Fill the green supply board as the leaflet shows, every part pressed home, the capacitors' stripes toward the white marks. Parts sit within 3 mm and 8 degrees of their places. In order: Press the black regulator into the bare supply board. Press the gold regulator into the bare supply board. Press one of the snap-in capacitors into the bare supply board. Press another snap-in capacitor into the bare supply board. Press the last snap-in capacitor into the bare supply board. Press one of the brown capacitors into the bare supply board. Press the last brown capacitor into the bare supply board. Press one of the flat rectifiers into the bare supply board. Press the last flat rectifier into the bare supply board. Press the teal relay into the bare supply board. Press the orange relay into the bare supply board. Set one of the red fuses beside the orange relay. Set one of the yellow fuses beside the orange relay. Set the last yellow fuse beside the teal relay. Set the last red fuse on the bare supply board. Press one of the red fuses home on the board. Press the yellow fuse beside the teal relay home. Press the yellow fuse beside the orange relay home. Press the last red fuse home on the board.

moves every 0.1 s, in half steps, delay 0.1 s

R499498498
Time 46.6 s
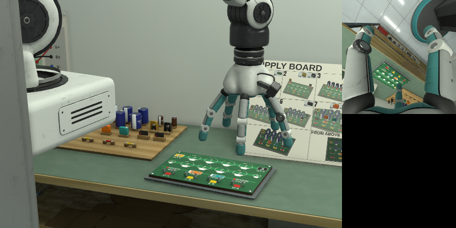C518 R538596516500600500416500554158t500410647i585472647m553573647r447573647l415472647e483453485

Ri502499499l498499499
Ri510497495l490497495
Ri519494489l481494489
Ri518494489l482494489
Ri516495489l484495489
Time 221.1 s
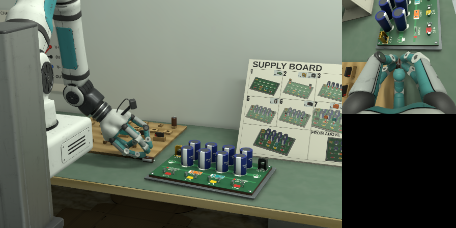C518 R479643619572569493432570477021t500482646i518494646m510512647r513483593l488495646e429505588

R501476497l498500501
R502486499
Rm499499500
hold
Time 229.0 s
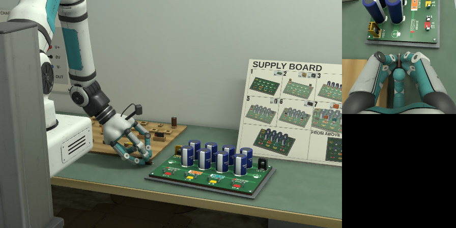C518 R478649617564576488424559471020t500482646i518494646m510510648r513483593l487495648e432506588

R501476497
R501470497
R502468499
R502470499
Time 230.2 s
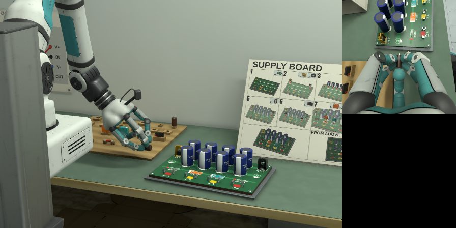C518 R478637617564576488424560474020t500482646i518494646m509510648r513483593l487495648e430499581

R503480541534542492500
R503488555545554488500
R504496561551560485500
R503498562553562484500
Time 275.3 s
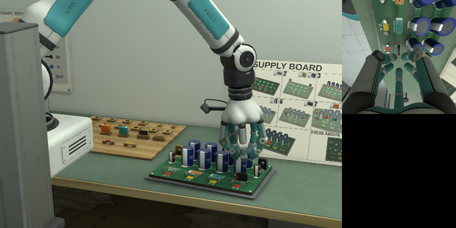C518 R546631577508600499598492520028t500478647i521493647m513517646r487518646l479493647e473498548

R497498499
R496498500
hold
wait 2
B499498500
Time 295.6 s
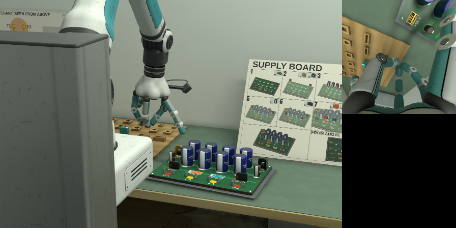C518 R481627634489599507424496435011t500487644i611464630m508511644r492511644l389464631e470501548

R441498612497456499500l497499497
R448500599497460499500
R455502586499466498500
R459508577500470500500
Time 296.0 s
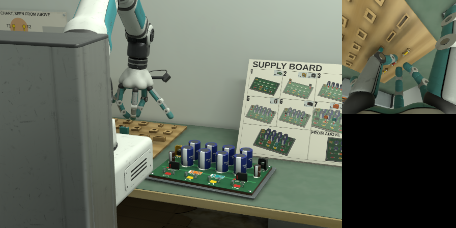C518 R468627657489599499448494415021t500481647i613463629m511515647r489515647l389464631e465518564

R463524568498474501500
R472538555498480501500
R483534533501488502500
R497520511
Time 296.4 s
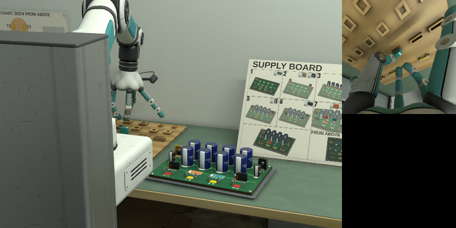C518 R460634671490599495464492407022t500481647i613463629m511515647r489515647l388464630e461539575

hold
R501498497
R501496497502500499500
R501498497
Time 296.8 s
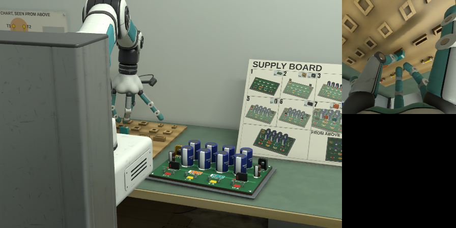C518 R460636671489599496465492407022t500481647i613463629m511515647r489515647l388464630e461543576

hold
R501500497
R503508494
R504520491
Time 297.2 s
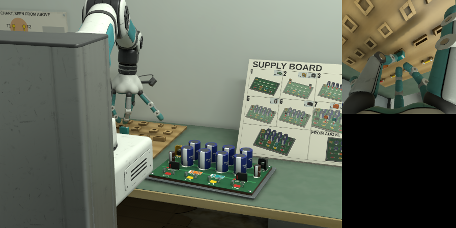C518 R460636671490599496465493407022t500481647i613463629m511515647r489515647l388464630e461543576

R503526492
R502528495
R501518497
R501508497
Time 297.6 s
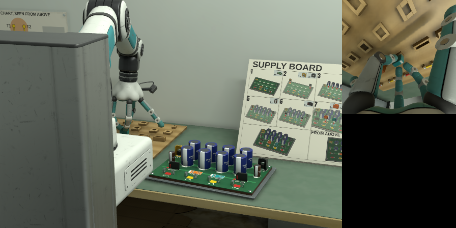C518 R461642670490599496465493407022t500481647i613463629m511515647r489515647l388464630e461544577

R501502497
hold
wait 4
R503496496
hold
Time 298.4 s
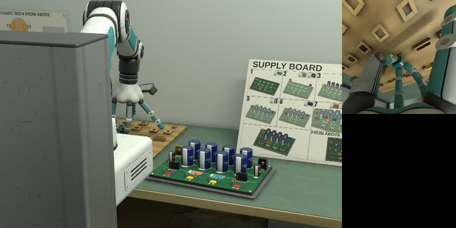C518 R461643670490599496465493407022t500481647i613463629m511515647r489515647l388464630e461545577

hold
hold
Rt500505500m498497500r502497500l499500499
Rt500506500m497496500r503496500
Rt500506500m497496500r503496500
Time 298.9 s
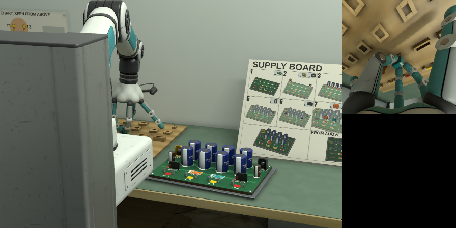C518 R461643670490599496465493407019t500483647i613463629m510514647r490514647l389464631e461545577

Rt500502499m499499499r501499499l498499498
Rt500517489i497501503m491488491r509488491l499500499
Rt500529477i494502505m484478481r516478481l502501502
Rt500533472i494502505m482475477r518474477l506502505
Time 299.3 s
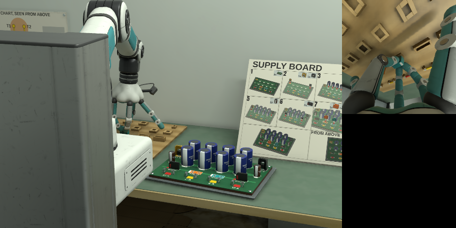C518 R461643670490599496465493407010t500488646i611464631m507511645r493511646l390465632e461545577

Rt500536467i494502505m481472473r519472472l507502506
Rt500536466i494502505m482472472r519471471l507502505
Ri494502505l506502504
R500496496i494502504m482471472l505501503
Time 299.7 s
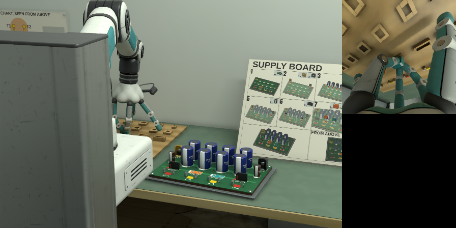C518 R461643670490599496465493407008t500489645i604467637m506511645r494511645l398467639e461545577

R500494496i494502504l506502504
R501488497i493502504r518470471l507502504
R501484497i493502504
R502478495
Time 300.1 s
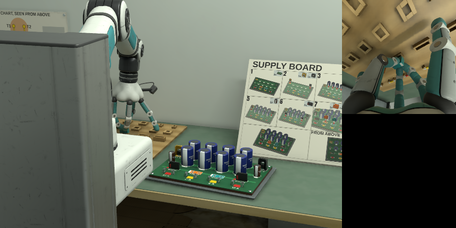C518 R461642670490599496465493407008t500489645i597469641m506511645r494511645l404469642e461544577

R503474494500504500500i494502503l504501502
R514458484499516498500
R529436465496536497500
R544428446495556496500i498501501m483471472r517470471l503501501
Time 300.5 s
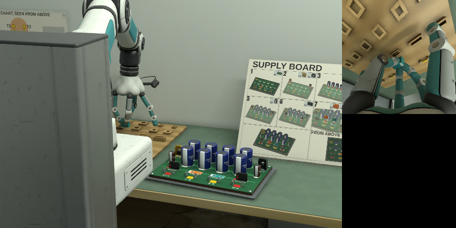C518 R463635668490599497457493410008t500489645i591471644m506511645r494511645l408470644e462539575

R555444429495572494500
R561466421494582492500
R562486420494586492500
R564496420496586493500
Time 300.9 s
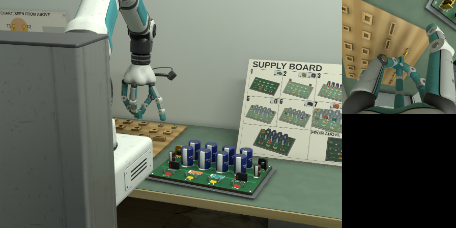C518 R475624653493600498415493448008t500489645i590471645m506511645r494511645l411471645e466519565

R563498418496586493500
R563498418496586493500
R562498420498584492500
R562498420498584492500
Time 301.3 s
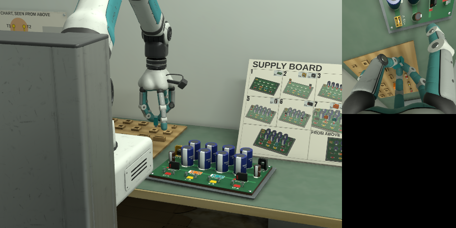C518 R489625636497600499401498511008t500489645i590471645m506511645r494511645l411471645e470507555

R562498420499586494500t500535467m484470472r516469471
R564498420502586495500
R564498420502586495500
R564498420501586493500
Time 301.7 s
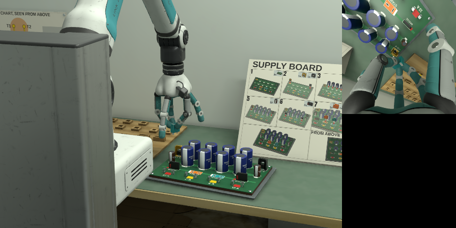C518 R503625618501600500428501569008t500489645i590471645m506511645r494510645l411471645e475499545

R562498420503586494500
R562498420505586493500
R564500420506586495500
R562514423506582495500
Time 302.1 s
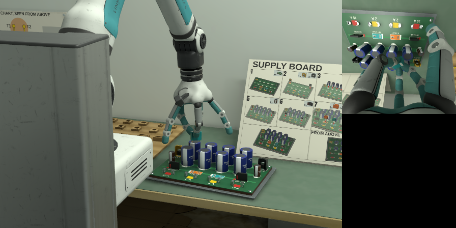C518 R517625601506600501485500599008t500489645i590471645m506511645r494510645l411471645e478493535

R559534427504578495500
R546550440505564497500
R529558460504540498500
R514550479501520497500
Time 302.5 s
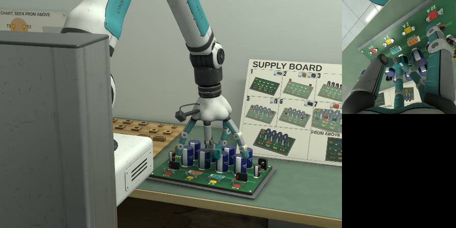C518 R528633587509600501537496593008t500489645i590471645m506511645r494510645l411471645e484493532

R504530491501508497500
R501512497
R499502498t500536467m485470473r515468471
hold
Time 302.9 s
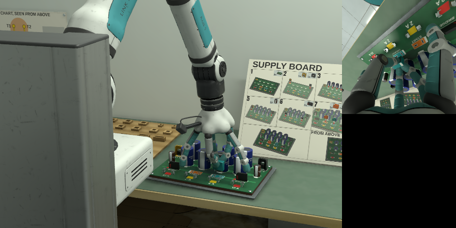C518 R530639586510599501542495591008t500489645i590471645m506510645r494510645l411471645e487496534

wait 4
R500500500
hold
hold
hold
R499506498
R499514498499500498500
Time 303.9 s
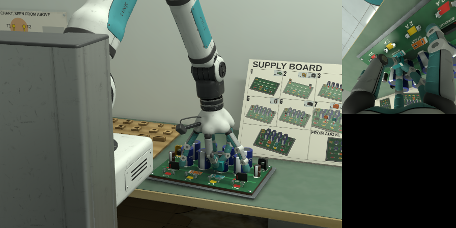C518 R529640586510599501542495591008t500489645i590471645m506510645r493510645l411471645e487496535

R499514498
R499508498m486470473r514468471
R501504497
R501504497
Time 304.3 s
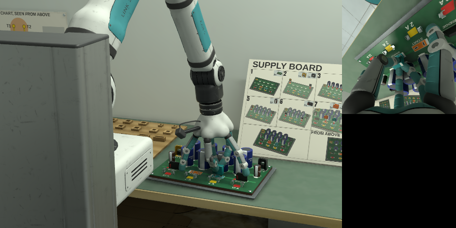C518 R529643586511599501542495591008t500489645i590471645m506510645r493510645l411471645e488498536

R499506498
R499512498
R499520498
R499526498
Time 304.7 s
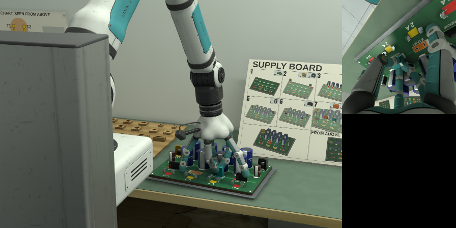C518 R529644586511599501542495591008t500489645i590471645m506510645r493510645l411471645e488498537

R501530497t500536466m481472472r520472472
R499530498
R499530498
hold
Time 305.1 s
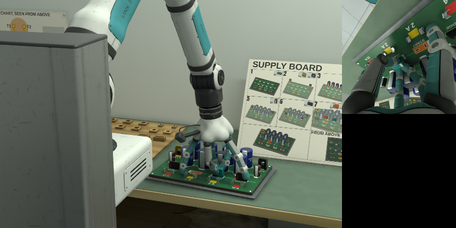C518 R529645586511599501542494591008t500489644i590471645m505511644r494511645l411471645e489499538

hold
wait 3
R500518496
R500510496
R500504496
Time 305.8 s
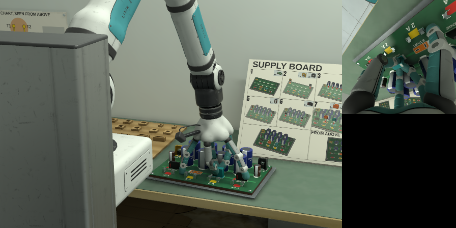C518 R529645586511599501542494591008t500489644i590471645m506511644r494511645l411471645e489499538

R500498496
R498496496
hold
hold
R500500496t500520486m490484488r511484488
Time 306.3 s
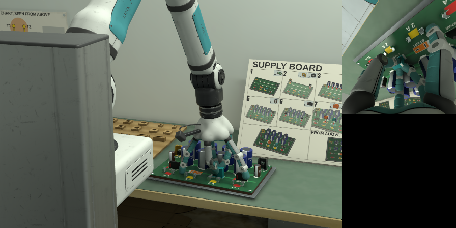C518 R529645586511599501542495591008t500489644i590471645m506511645r494511645l411471645e489499537

R500502496t500499500m500499500r500499500
Rm500501500r499500500
hold
R498504496t500500499m500500499r500500499
R498502496
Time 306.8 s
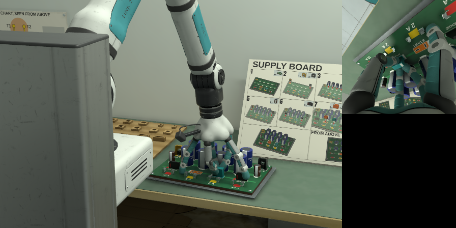C518 R529645586511599501542495591013t500487645i590471645m507514646r493513646l411471645e489499537

R501490497
R499476498
R492450506m499498499r501498499
R481430516
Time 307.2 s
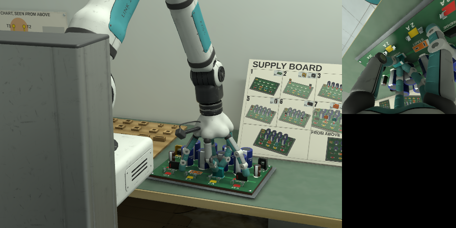C518 R529641586511599500542495591014t500487644i590471645m508514645r493514646l411471645e488498536

R459438542501500502500t500500501i504499498m500499500r499500500l496499498
R438458568502498504500t500497502i513496493m502501501r498501501l486496492
R423480587503498505500t500496502i513495492l484495491
R415494593503498505500i515495490m502502501r498502501l485495490
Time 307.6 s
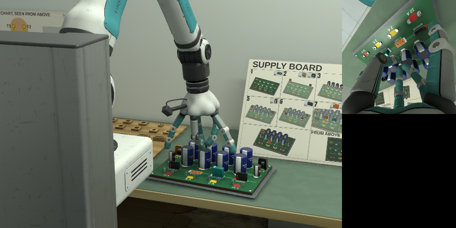C518 R518630598510600502541494591014t500486645i597469642m508513645r492513646l404469641e480493534

R412500595504498507500t500498501i511496491m502501501l489496491
R412498595504496507500t500499501i510497492l492497493
R412498595504496507500i506498495l494498495
R412500595t500499500
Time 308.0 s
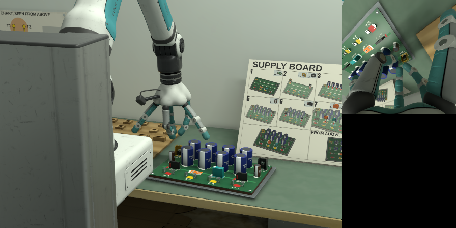C518 R496630622505600503539495592019t500483647i612464630m510514646r490515646l389464630e472499546

R412500595505498504500i501499499
R412498595505498506500
R414498594504498507500
R414498594504496507500
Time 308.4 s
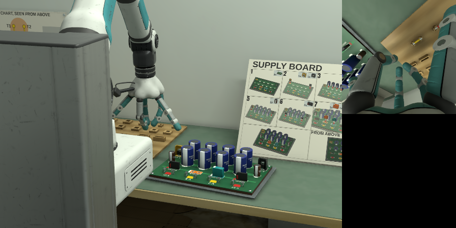C518 R479630641502600505539494592020t500482647i613463629m510514646r490515646l387463629e467506554

R412498595505496506500
R412498595505498506500
R415500593504498507500
R419502587504498507500
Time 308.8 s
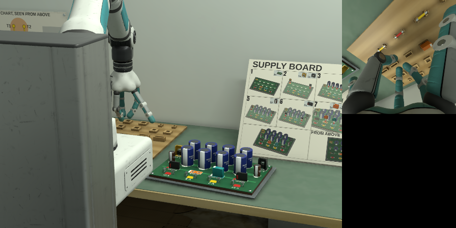C518 R459630662497600507537494593020t500482647i613463629m510514646r490515646l387463629e459518565

R435514570505498504500
R454526551
R477526525
R495518507
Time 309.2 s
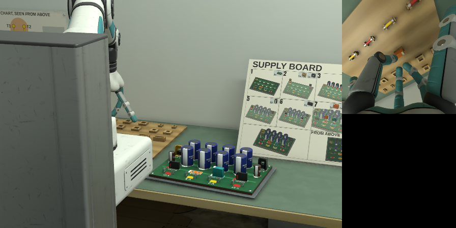C518 R446634677495600508536494593020t500482647i613463629m510514646r490515646l387463629e453536574

R500506500
hold
hold
hold
hold
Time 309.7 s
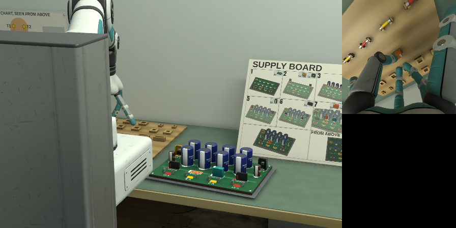C518 R445636677495599509536493593020t500482647i613463629m510514646r490515646l387463629e453539575

hold
R504496495
hold
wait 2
R499508494501500502500t500499500m501501500r499501500
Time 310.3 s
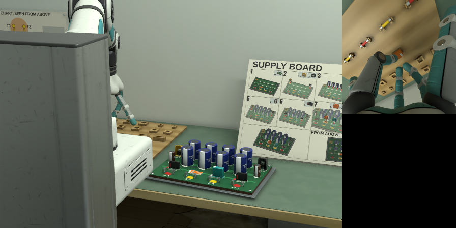C518 R446636677495599509536493593020t500482647i613463629m510514646r490515646l387463629e453539575

R498520492501498502500
R499526494
R500528496
R501520497
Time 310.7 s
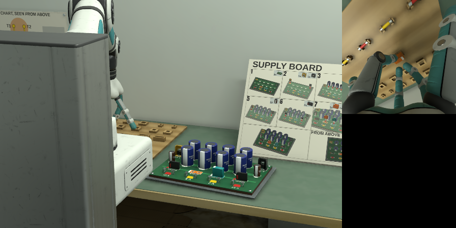C518 R445640676494599509535493593022t500481647i613463629m511515646r489516646l387463629e453540575

R501508497
hold
hold
hold
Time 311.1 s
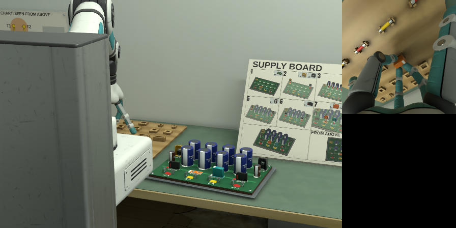C518 R445643676494599509535493593022t500481647i613463629m511515646r489516647l387463629e453542576

Rt500503500m498498500r502497500
Rt500505500m497496500r502496500
Rt500505500r503496500
Rt500505500m497496500r503496500
Rt500507496m496494496r504494496
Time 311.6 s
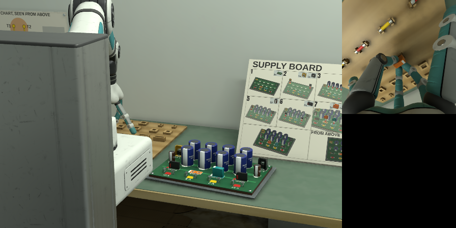C518 R445643676494599509535493593015t500485647i613463629m509512647r491513647l387463629e453541576

Rt500523484i497501502m488483486r512482486l504501503
Rt500534470i494502505m481474474r519474474l506502505
Rt500535468i494502505m482474474r518474474l506502505
Rt500535467i494502505m482473473r518473473l506502505
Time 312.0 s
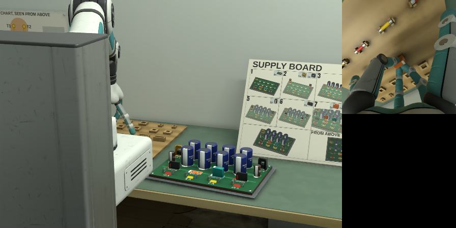C518 R445643676494599509535493593008t500488645i609464633m506510645r494510645l392465633e453542576

Rt500535467i494502505m482472473r518472473l506502505
Ri494502505l506502504
R501498497i494502504l506502504
R501496497i494502504l506502504
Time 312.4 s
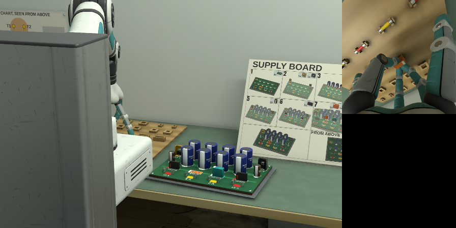C518 R445643676494599509535493593008t500489645i602466638m506511645r494511645l399467638e453541576

R501494497i495502503l507502504
R501490497i494502503l507502504
R501484497i495502503m483471473l506502504
R503478496i495502503l506502503
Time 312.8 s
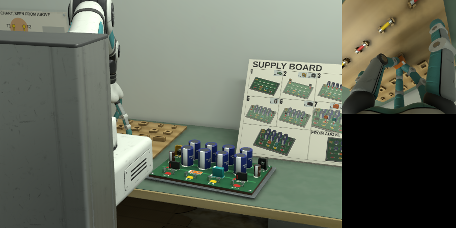C518 R445642676494599509535493593008t500489645i595469642m506511645r494511645l406469643e453541576

R505474493i495502502r517471473
R517460480i497501501l501501500
R534438458500502500500i498501501l501500500
R555430433
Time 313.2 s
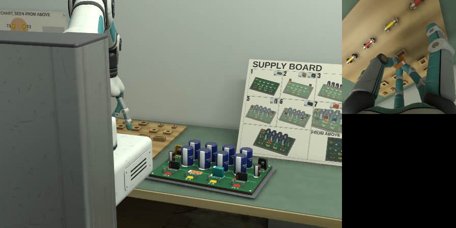C518 R448635674494599509535493593008t500489645i590471645m506510645r494510645l410471645e454536574

R572442413500502500500
R583464403498502501500
R585484400498502501500
R585496398498504501500
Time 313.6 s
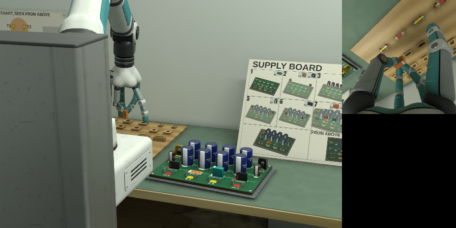C518 R464625655494599510537493593008t500489645i590471645m506510645r494510645l411471645e460514562

R583498399
R583498399497502499500
R585498400497502499500
R585498400
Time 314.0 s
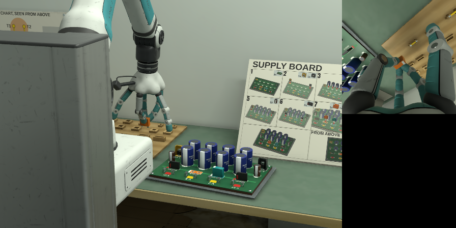C518 R484625630494599509539494592008t500489645i590471645m506510645r494510645l411471645e470499547

R585498400498504501500i499500500m484470472r516471472
R585500398
R585504400499502498500
R580518402499502498500
